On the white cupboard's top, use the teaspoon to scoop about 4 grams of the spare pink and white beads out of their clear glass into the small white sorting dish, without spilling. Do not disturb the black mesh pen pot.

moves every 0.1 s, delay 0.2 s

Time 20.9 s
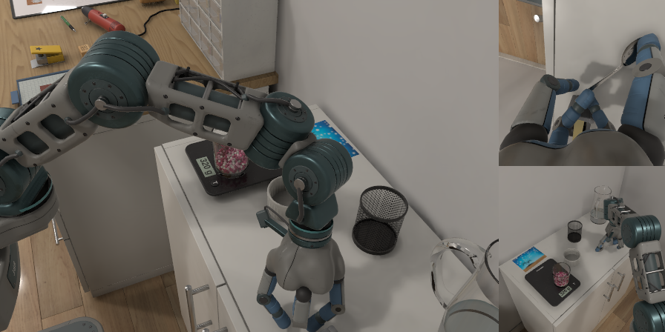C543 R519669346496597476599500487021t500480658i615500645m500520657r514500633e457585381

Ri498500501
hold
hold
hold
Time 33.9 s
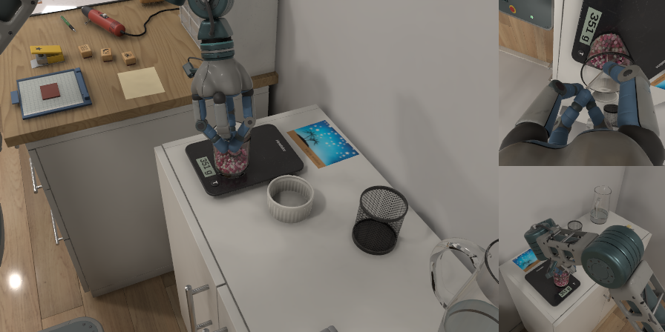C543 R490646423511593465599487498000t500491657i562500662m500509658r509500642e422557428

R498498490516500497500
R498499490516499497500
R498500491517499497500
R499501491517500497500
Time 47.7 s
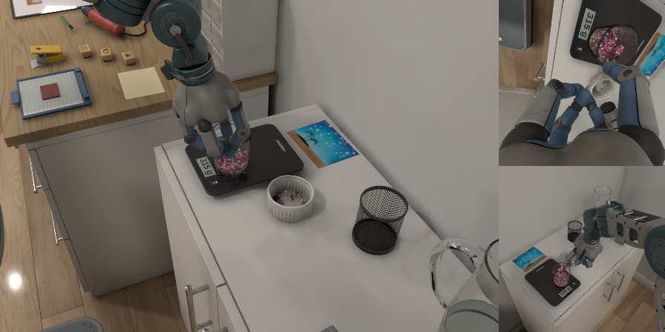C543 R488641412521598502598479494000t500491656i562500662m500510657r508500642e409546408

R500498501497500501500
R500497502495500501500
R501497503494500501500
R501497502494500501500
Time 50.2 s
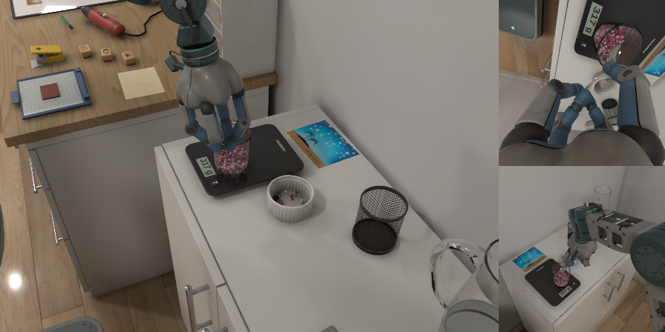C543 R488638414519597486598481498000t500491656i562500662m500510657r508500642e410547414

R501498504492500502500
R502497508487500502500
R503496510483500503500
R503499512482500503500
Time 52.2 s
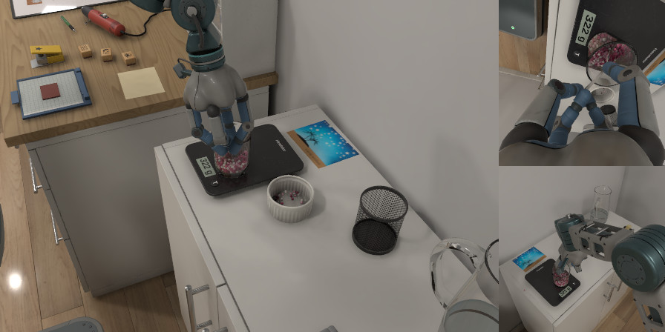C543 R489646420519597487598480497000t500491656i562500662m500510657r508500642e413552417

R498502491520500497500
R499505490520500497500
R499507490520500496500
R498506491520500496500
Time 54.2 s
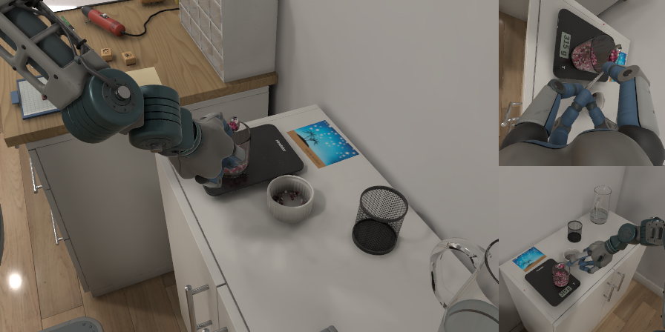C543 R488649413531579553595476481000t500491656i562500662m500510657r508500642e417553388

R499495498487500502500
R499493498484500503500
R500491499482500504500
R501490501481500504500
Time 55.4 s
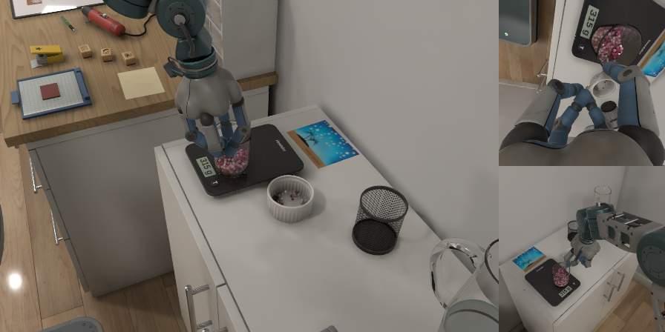C543 R488640414519597488598481497000t500491656i562500662m500510657r508500642e410549414

R503494512480500504500
R503498512480500503500
R501507511483500503500
R501514510487500502500
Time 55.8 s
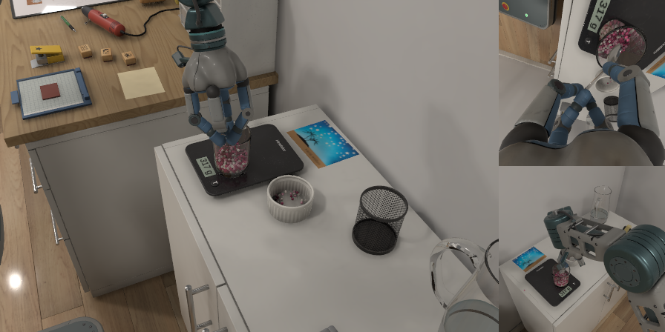C543 R489637418514591462599485502000t500491656i562500662m500510657r508500642e418555427

R502516509492500501500
R502514509498500500500
R501512507503500500500
R501510505506500499500e494503496
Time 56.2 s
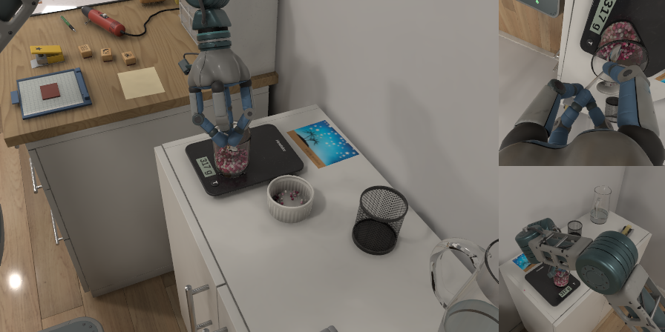C543 R490643422513587452599487503000t500491656i562500662m500510657r508500642e423562434

R501507503509500498500
R500505501512500498500
R499501496514500498500
R498499492515500497500
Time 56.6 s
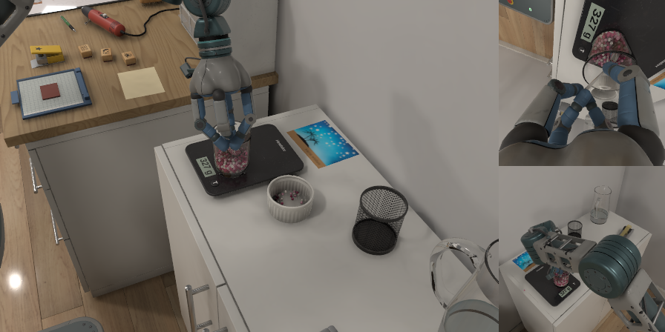C543 R490646424514591462599485502000t500491656i562500662m500510657r508500642e420561431

R498497490516500497500
R498498490517500497500
R499500490518500497500
R498501490518499497500
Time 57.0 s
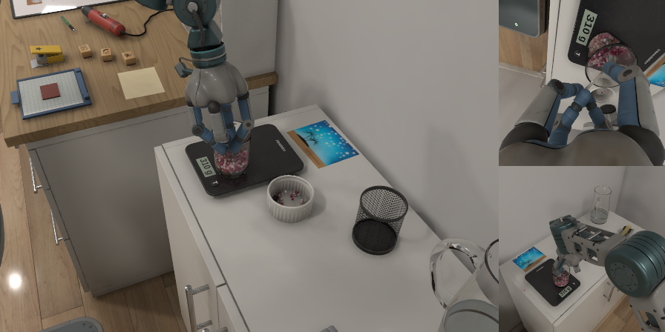C543 R489646421518597482598481498000t500491656i562500662m500510657r508500642e413555420

R498501490519499497500
R498502491520500497500
R499505490520500497500
R499507490520500496500
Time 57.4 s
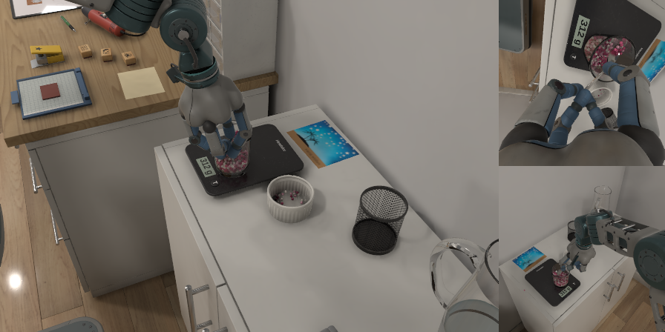C543 R489647417523597511597478492000t500491656i562500662m500510657r508500642e410551408

R499507491520500496500
R499505492520500497500
R499504493519499497500e511510472
R499504494518499497500
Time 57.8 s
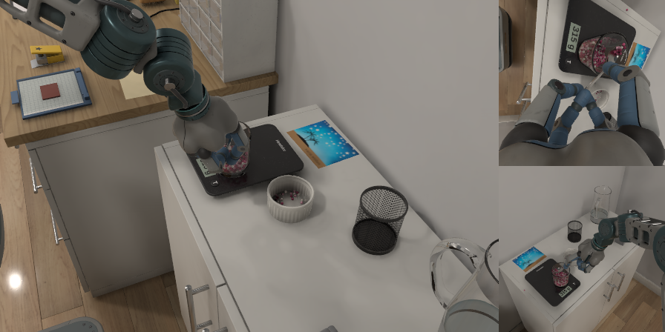C543 R488649415528589537596476485000t500491656i562500662m500510657r508500642e411551397

R499503495514500497500
R500502496510500498500
R500501498506500499500
hold
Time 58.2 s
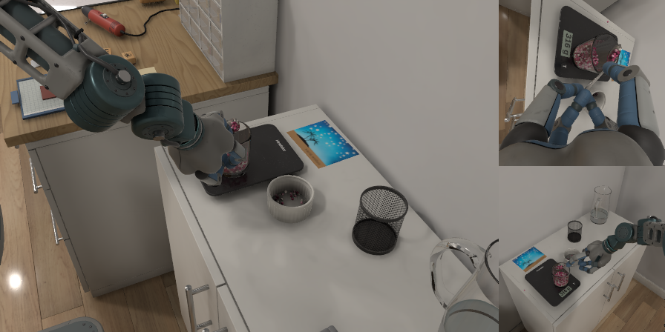C543 R488649413530580551595476481000t500491656i562500662m500510657r508500642e415555389

hold
hold
hold
hold
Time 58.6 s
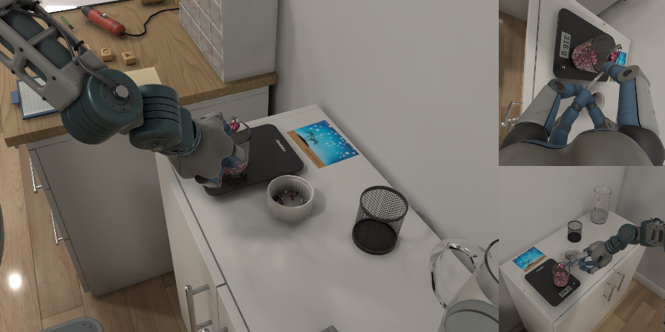C543 R488649413531579553595476481000t500491656i562500662m500510657r508500642e415555388

hold
hold
R504500497
R509499492500501500500
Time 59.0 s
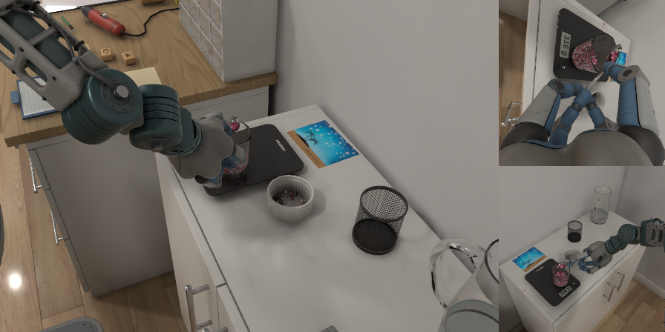C543 R488649413531579553595476481000t500491656i562500662m500510657r508500642e415555388

R515499487500502500500
R520498483500503500500
R524499479500504500500
R527500474500505500500
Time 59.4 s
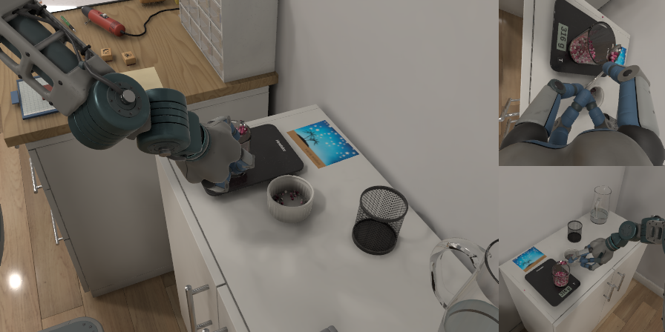C543 R493649408532579552595476478000t500491656i562500662m500510657r508500642e419557385

R528503471499505500500
R527506471498504500500
R526509472496504501500
R523511474494504501500e514514494
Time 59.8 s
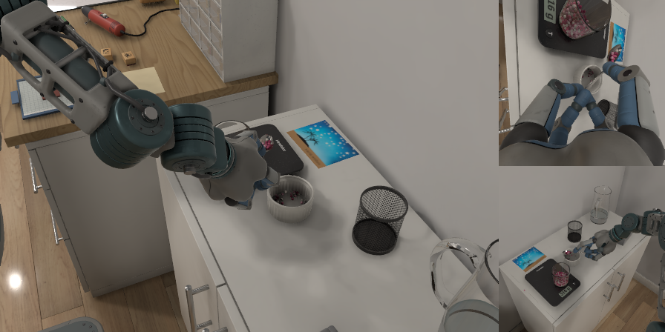C543 R506651396535581548593476472000t500491656i562500662m500510657r508500642e427560380

R517512481492503502500e510509501
R510512488490502503500e505504508
R506512494487501504500
R503512499485501504500
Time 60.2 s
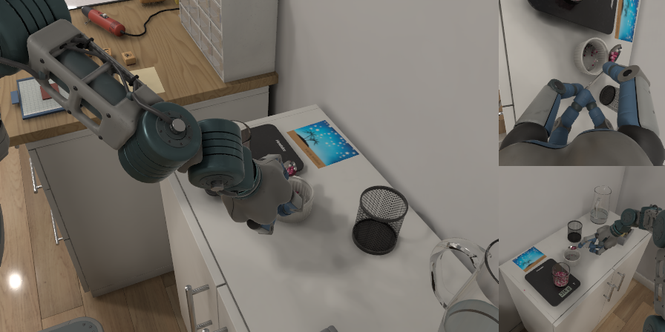C543 R513656388533587536593476472000t500491656i562500662m500510657r508500642e433564380

R501510503484500505500
R501505505483500505500
R502499507482500506500
R502493509481500506500
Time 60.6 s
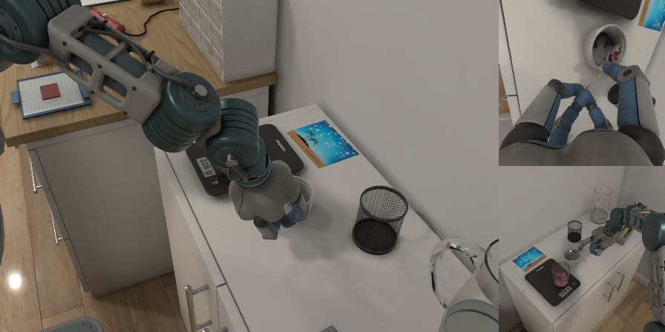C543 R513660388527595516595477477000t500491656i562500662m500510657r508500642e434564388

R502490510481500506500
R503490511481500506500
R503490511481500506500
R503491510481500506500
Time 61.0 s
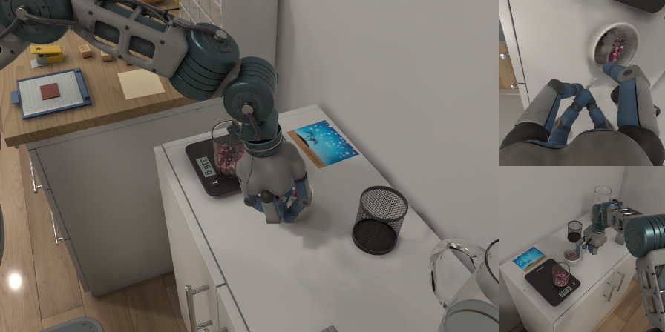C543 R514656391518598490596480483000t500491656i562500662m500510657r508500642e435565401

R503491509482500505500
R502492509483501505500
R502493508485501505500
R501494506488500504500
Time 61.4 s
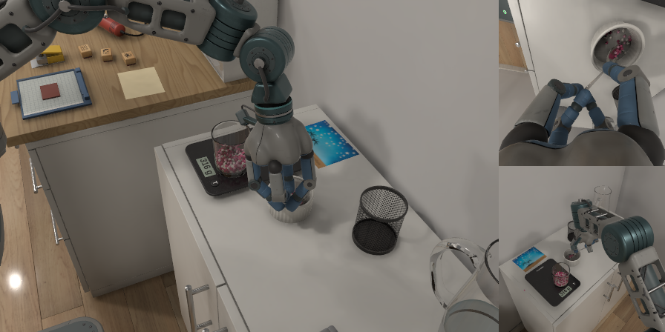C543 R515652394511594467598484487000t500491656i562500662m500510657r508500642e441569413

R501496504491500503500
R500497503493500502500
R501498502
R500499500498500501500
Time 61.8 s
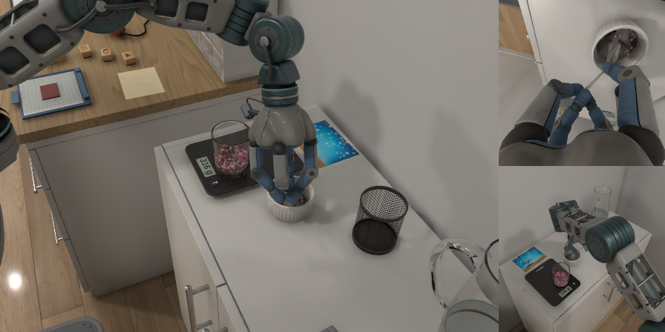C543 R516650396508590457598486489000t500491656i562500662m500510657r508500642e447572419

hold
hold
hold
hold
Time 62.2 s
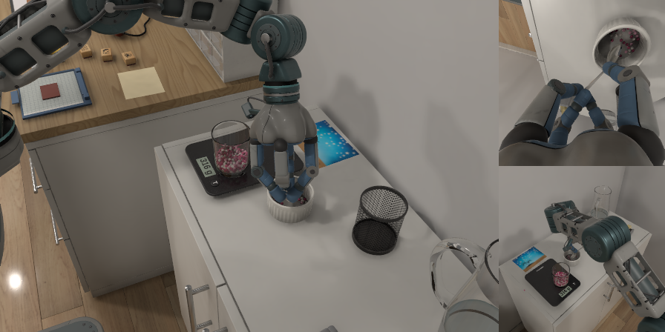C543 R515650396507589456598486489000t500491656i562500662m500510657r508500642e448572419

hold
R500496498502502501500
R499492497504505503500
R498487493508509505500
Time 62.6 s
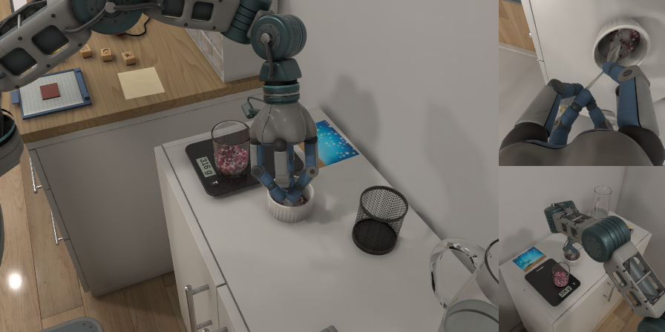C543 R515649396506590457598488487000t500491656i562500662m500510657r508500642e448572419

R498484490511511506500
R497485481514510505500e507496474
R496490473517506503500
R494498467516502500500e484505471
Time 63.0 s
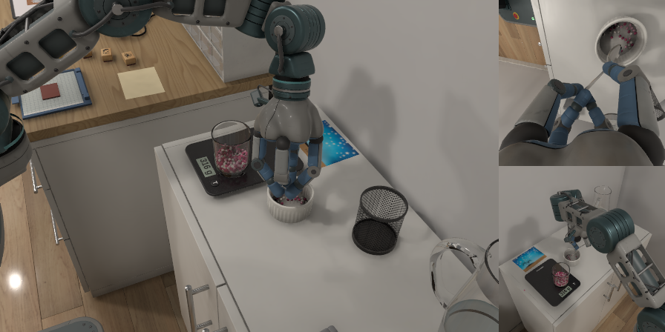C543 R514644390494596472596498472000t500491656i562500662m500510657r508500642e453570411

R495504464515499497500e477506467
R496509461514497496500e479507461
R497511455515496496500e483513452
R498515450515495496500
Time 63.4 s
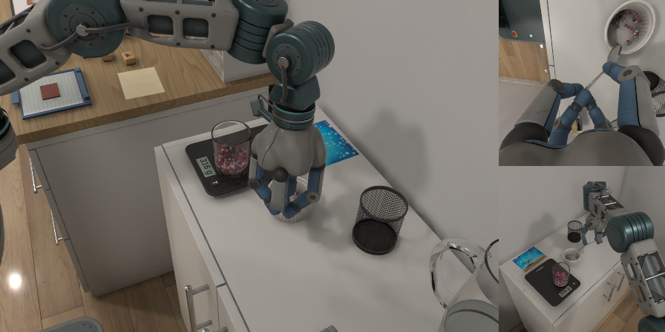C543 R512646376497600493597501474000t500491656i562500662m500510657r508500642e446572398

R497519450515495496500e500502441
R498524454515495496500
R500528468514496496500
R500531481512498497500
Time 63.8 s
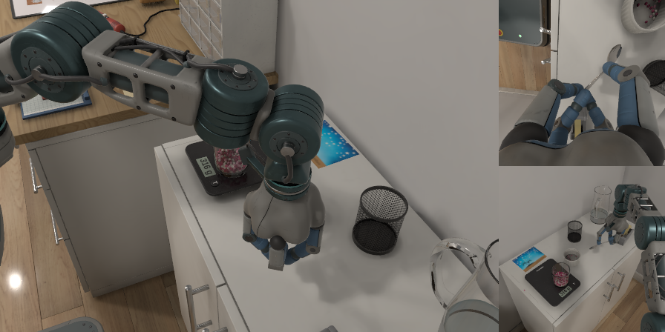C543 R512654357502599513598501481000t500491656i562500662m500510657r508500642e445575376

R500532492511499498500
R500531495510500498500
R499525497508500498500
R499518499506500498500
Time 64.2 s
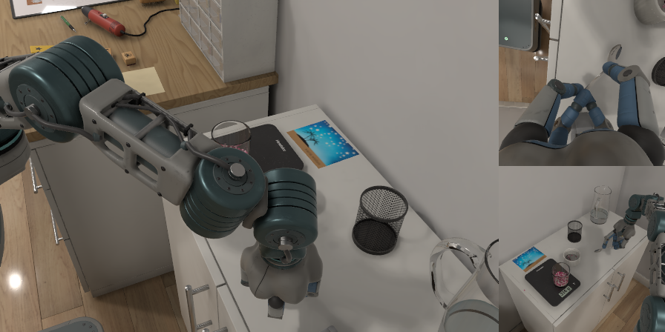C543 R512667353504596527598501483000t500491656i562500662m500510657r508500642e449579363

R500514500
R500512499502500499500
hold
R500502500
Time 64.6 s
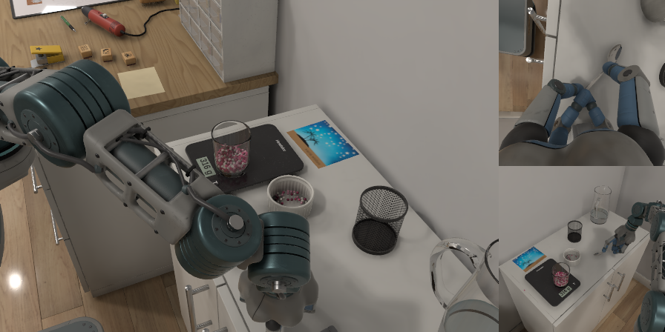C543 R511673353506595531599500483000t500491656i562500662m500510657r508500642e450583360

Rt500501501m500496499r498500502
Rt500502501m500495499
Rt500503501r498500503
Rt500502499m500498499r499500501
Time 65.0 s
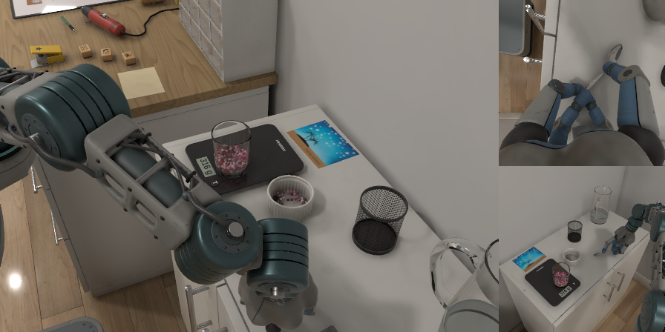C543 R511673353506595532599500483000t500491658i562500662m500510658r508500642e450583359

R500499500t500500498m500500499r500500499
R500499500t500497499i502500501m500502499r498500500
R500498500t500496499i505500501m500505499r495500501
R500494500t500483500i517500501m500518500r476500509
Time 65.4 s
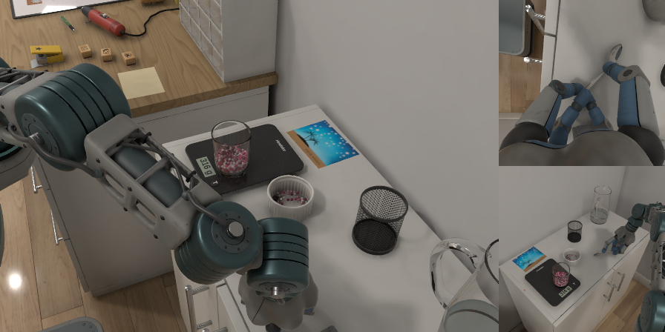C543 R511673353506595532599500483002t500490657i562500662m500511658r508500641e450583359

R500487500t500466500i523500498m500535500r459500513
R500478499t500462501i521500496m500542500r445500513
R500469499t500465500i515500495m500536499r451500508e497484499
R500461507499499501500t500478500i509500496m500522499r466500504e496482505
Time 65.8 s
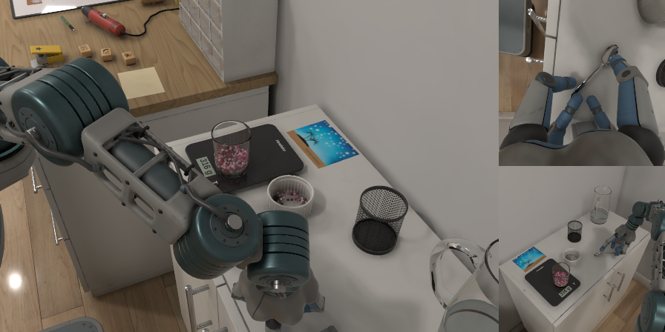C543 R511668353506595531599499483062t500459658i583500662m500540658r473500654e449580360

R499458519496497501500i506500497r482500501
R497461533494494501500r492500500
R496467542492492501500m500502500
R496474544491491501500r498500500
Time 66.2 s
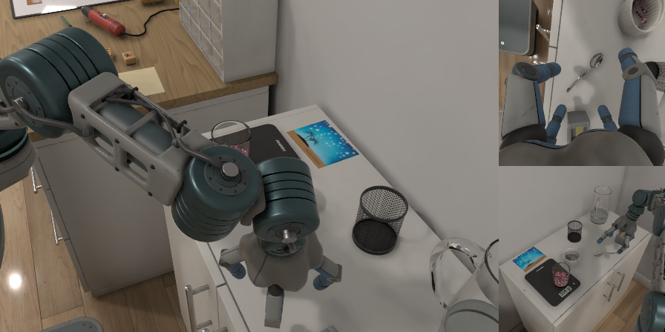C543 R511651360504596527599499487104t500438658i592500658m500561657r440500658e446571366

R497479540492492501500
R497483531493494501500
R499488521495496501500
R499493514497498501500i499500500
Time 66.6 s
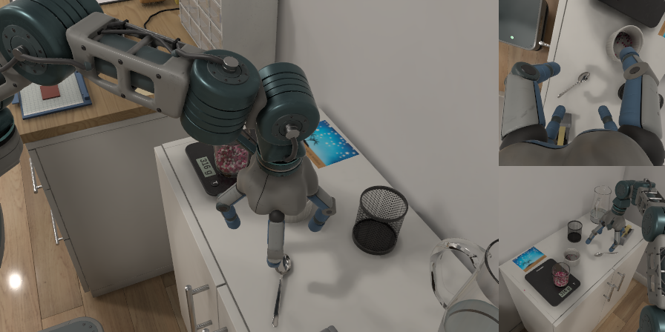C543 R509642376501599516600500498105t500438658i593500657m500562657r438500657e442567381

R500498506499499500500i496500500
R500500501i493500500
Ri491500500
Ri491500500
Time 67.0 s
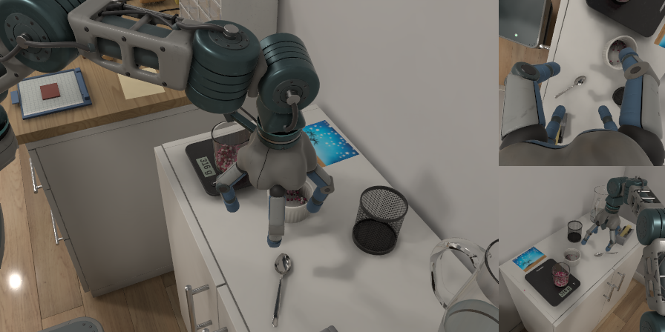C543 R509640379500599513600500500105t500438658i588500658m500562657r438500657e441567384

Ri491500500
Ri493500500r499500500
Rt500494501i504500499m500506502r488500501
Rt500484502i521500495m500516503r468500498
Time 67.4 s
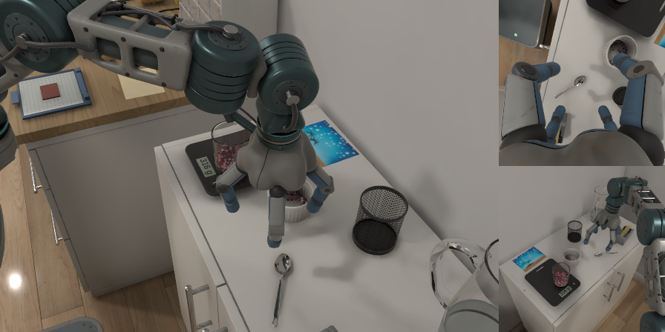C543 R509640379500599513600500500106t500438658i578500658m500562657r438500658e441567384

Rt500477501i536500487m500524501r454500490
Rt500478499i536500484m500525498r454500484
Rt500484498m500518498r466500483
Rr480500487
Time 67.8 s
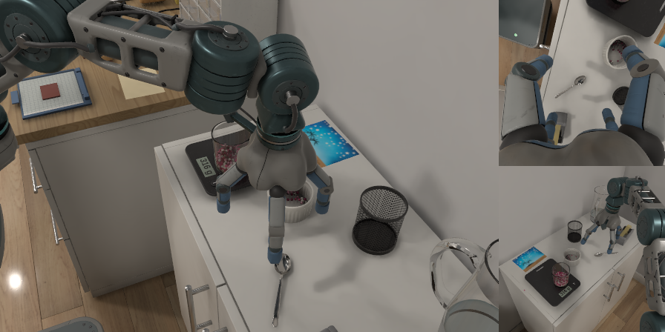C543 R509640379500599513600500500156t500412659i613500646m500587659r390500649e441567384

Ri505500496
Ri505500496r496500496
R500500502t500507500m500493500
R499499510499498500500t500512500m500488500
